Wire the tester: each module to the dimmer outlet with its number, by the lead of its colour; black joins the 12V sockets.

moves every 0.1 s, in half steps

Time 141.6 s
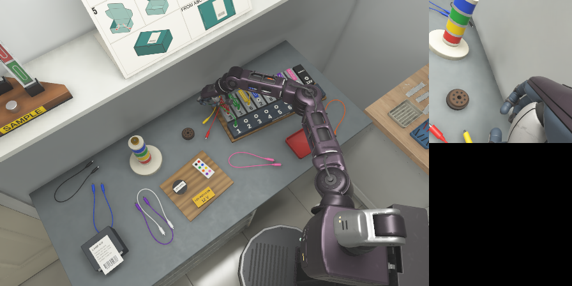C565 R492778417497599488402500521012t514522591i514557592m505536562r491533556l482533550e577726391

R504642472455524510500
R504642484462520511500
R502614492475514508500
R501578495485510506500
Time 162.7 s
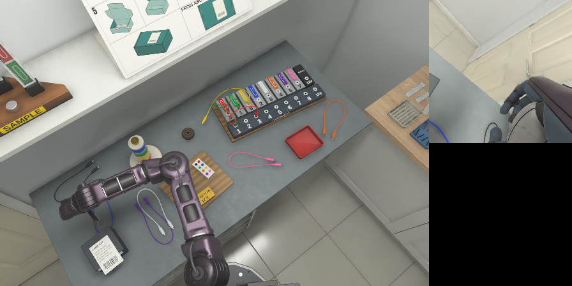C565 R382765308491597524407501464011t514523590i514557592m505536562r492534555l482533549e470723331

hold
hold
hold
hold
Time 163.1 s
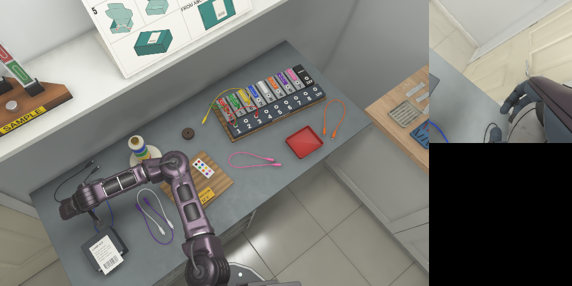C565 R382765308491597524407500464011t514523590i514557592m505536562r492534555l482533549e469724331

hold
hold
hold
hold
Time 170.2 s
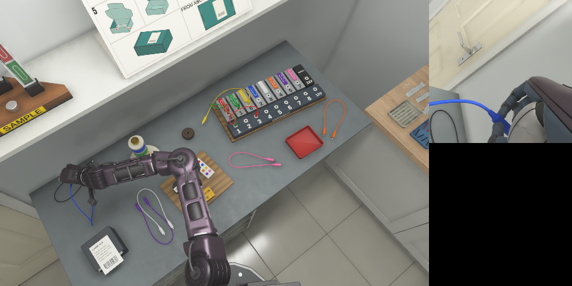C565 R373759334466591521408463512001t514529590i516548591m506538552r491537547l481535543e476722333

R490362459497536530500t503520487i504481485
R508360465499536531500t504522486i505479483
R521358469501536530500t504523485i505478482
R538362473503534529500
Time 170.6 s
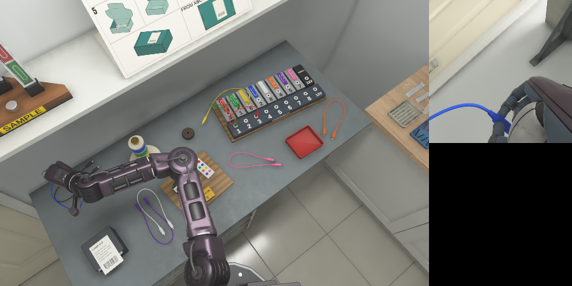C565 R374732329454584530422446532000t514530589i516548592m506538552r491537547l481535543e475720333

R548368474503530526500
R546384471502520520500
R537404464498504508500
R525430448493482492500
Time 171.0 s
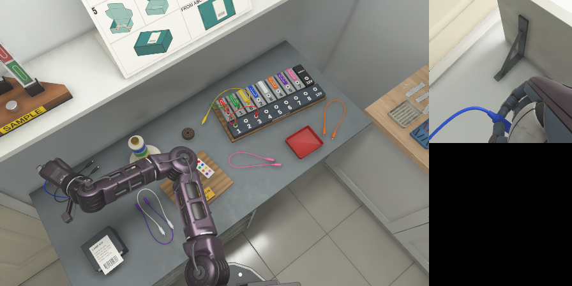C565 R382711323449578535432438539000t514530589i516547592m506538552r491537547l481535543e473718332

R521454430489464481500
R523470417490456478500e494486497
R527480412491460480500
R530486413493464481500e491478496
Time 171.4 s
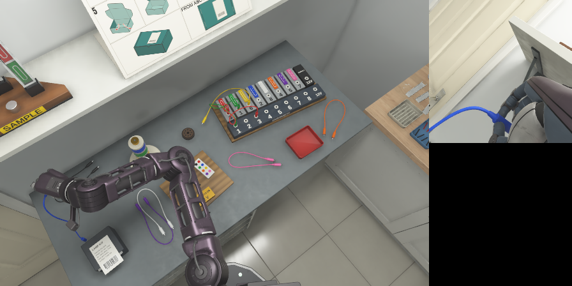C565 R386706308453587517417450523000t514530589i516548592m506538552r491537547l481535543e471716331

R527490412493468481500e493468495
R523492417494470482500e501454495
R523492417495472484500e498450492
R528490401497470483500e491446489
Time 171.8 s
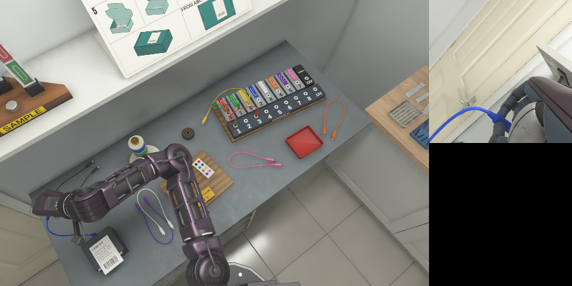C565 R391705292461592506408460508000t514530589i516548592m506538552r491537547l481535543e470709330

R531492378499464478500e475440480
R532494361499458475500e465434472
R532496356501456474500e464424463
R532498361503454473500e469420458
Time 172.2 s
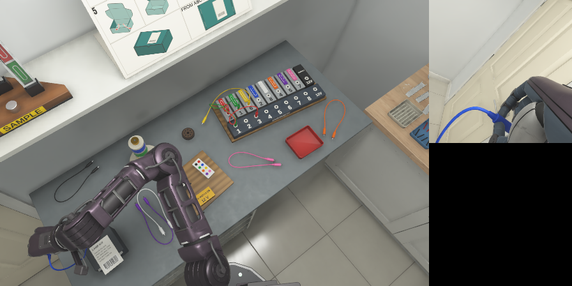C565 R397704267475597498405475483000t514530589i516548592m506538552r491537547l481535543e464697325

R532498368504452472500e471416450
R526502385506450471500e472424449
R518504408507450473500e469446451
R512504437507458477500e472470463
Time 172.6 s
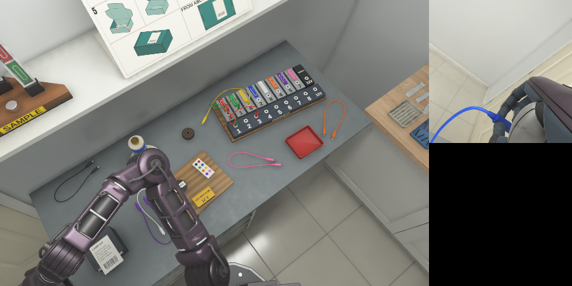C565 R402705247494600498412494453000t514530589i516548592m506538552r491537547l481535543e458682316

R506504462505470485500
R503502482502484492500t505519488i505480483r500500499
Rt504515491i504483487m500500499l500500499
Rt504511495i503487491r500500498
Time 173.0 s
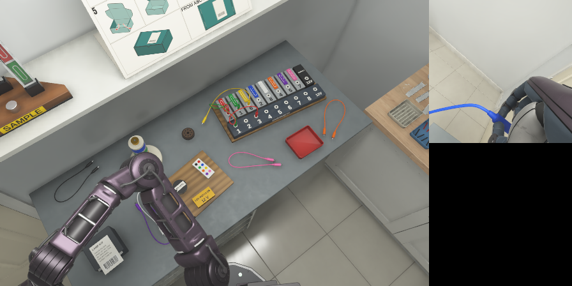C565 R403706244500600500417500444001t515530590i515547592m506538552r491536547l481535542e455681313

Rt503509496i503489492r500500499
hold
Rm500500501r500500501
hold
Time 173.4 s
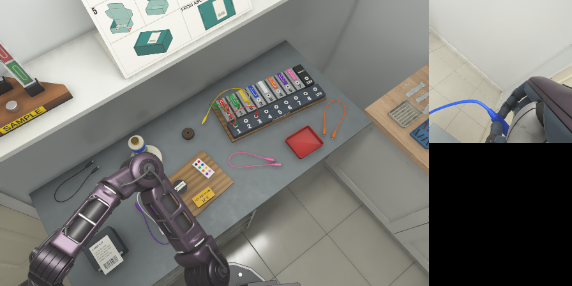C565 R403705244500600500417500444002t516529590i515547591m506538552r491536546l481535542e455681313

hold
R502502499
hold
hold
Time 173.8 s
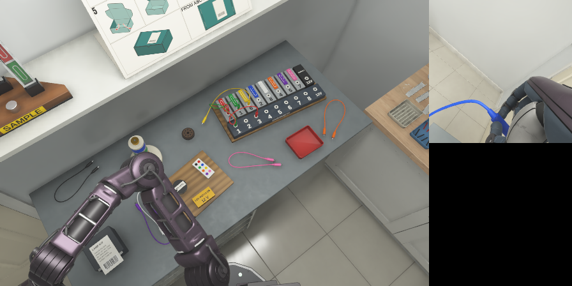C565 R403706244500600500417500444002t516529590i515547591m506538552r491536547l481535542e455681313

hold
Rt500511495l501500501
hold
hold
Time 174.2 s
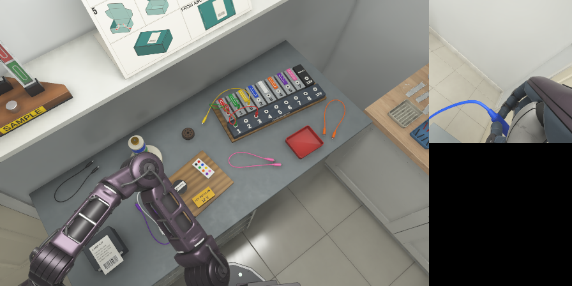C565 R403706244500600500417500444002t516529590i515547591m506538552r491536547l482535543e455681313

B500500499
B499501492
B498503480
B496505464
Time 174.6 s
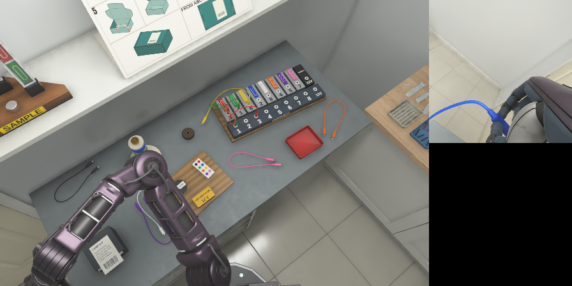C565 R404706248500600500415500447002t516529590i515547591m506538552r491536547l482535543e458681314

B494507450
B493509438
B492510429
R502498496 B492511424
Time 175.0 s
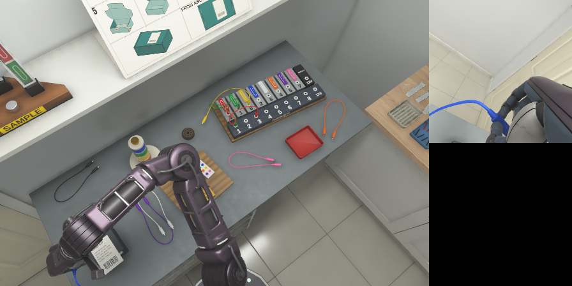C565 R415706264500600500407500463002t516529590i515547591m506538552r491536547l482535543e477681319

B492511422
B492511424
B493510429
B493509437
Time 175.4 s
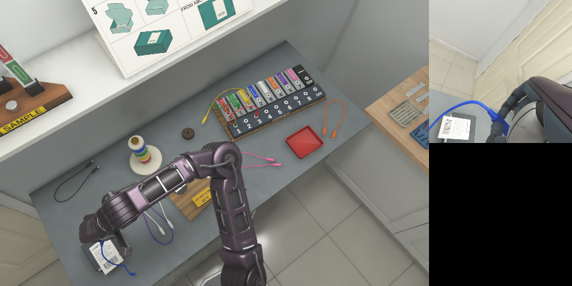C565 R430706280500600500401500484002t516529590i515547591m506538552r491536547l482535543e503681321

R499500498502500499500 B494508447
R498500497 B495505461
B498503476
hold
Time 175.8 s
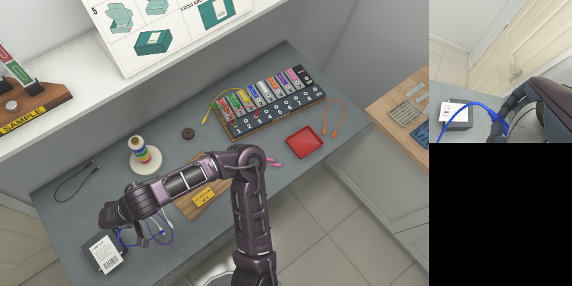C565 R438706286500600500400500494002t516529590i515547591m506538552r491536547l482535543e517681319

Rt499511495
hold
hold
hold
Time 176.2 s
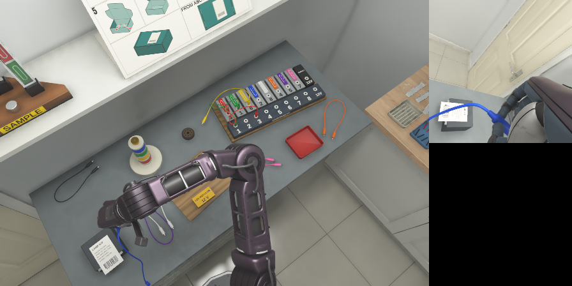C565 R437706286500600500400500493002t514529590i515548591m506538552r491536547l482535543e517681319

hold
hold
hold
hold
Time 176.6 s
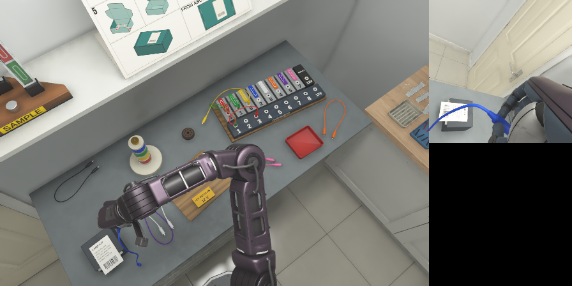C565 R437706286500600500400500493002t514529590i515548591m506538552r491536547l482535543e517681319

hold
hold
hold
hold
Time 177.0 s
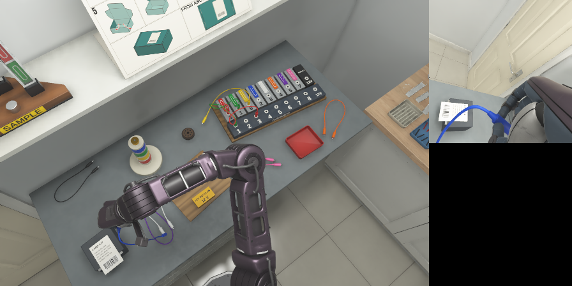C565 R437706286500600500400500493002t514529590i515548591m506538552r491536547l482535543e517681319

hold
hold
hold
R498498501500506504500
